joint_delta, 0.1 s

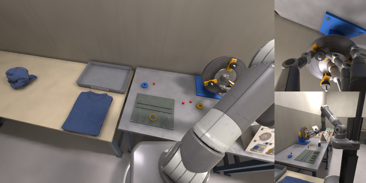R joints 43 43 -27 113 96 76 86, 508 -501 1042, 88 -19 -43, 8 96 -28, 33, tips 0 -30 176, 30 97 175, 0 27 178, -30 97 175. Torso joints 834. Base. Head 0 54. Camera 13 156 1694, 59 0 -81, 0 -100 0

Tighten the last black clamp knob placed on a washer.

R498497500501500499499485t500505498i500502499m500495499r500502499 B500500500
